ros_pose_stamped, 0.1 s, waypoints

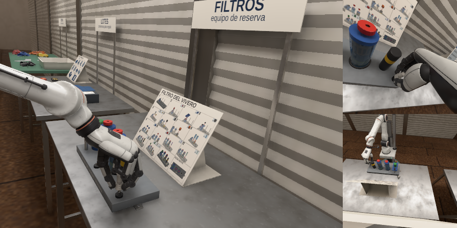R 512 -101 77, 1 -1 -100, 94 -34 1, 14, tips 22 49 176, 33 83 178, 8 84 177, -15 61 80, -31 60 72. Base. Camera 262 -720 507, 53 79 -29, 84 -53 9
pose: {position: {x: 0.5116, y: -0.1008, z: 0.0773}, orientation: {x: 0.819, y: 0.574, z: 0.001, w: 0.008}}
gripper: {position: 0.0136}
thumb: {thumb_x: 0.0220, thumb_y: 0.0487, thumb_z: 0.1763}
index: {index_x: 0.0331, index_y: 0.0834, index_z: 0.1781}
middle: {middle_x: 0.0082, middle_y: 0.0837, middle_z: 0.1774}
ring: {ring_x: -0.0146, ring_y: 0.0612, ring_z: 0.0795}
little: {little_x: -0.0313, little_y: 0.0595, little_z: 0.0724}
base: {forward: 0.0000, left: 0.0000, turn_left: 0.000}

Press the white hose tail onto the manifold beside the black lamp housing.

pose: {position: {x: 0.5121, y: -0.1005, z: 0.0668}, orientation: {x: 0.819, y: 0.574, z: 0.000, w: 0.012}}
gripper: {position: 0.0005}
thumb: {thumb_x: 0.0240, thumb_y: 0.0687, thumb_z: 0.1693}
index: {index_x: 0.0309, index_y: 0.0712, index_z: 0.1739}
middle: {middle_x: 0.0079, middle_y: 0.0755, middle_z: 0.1736}
ring: {ring_x: -0.0150, ring_y: 0.0617, ring_z: 0.0791}
little: {little_x: -0.0302, little_y: 0.0585, little_z: 0.0730}
base: {forward: -0.0001, left: -0.0003, turn_left: 0.000}
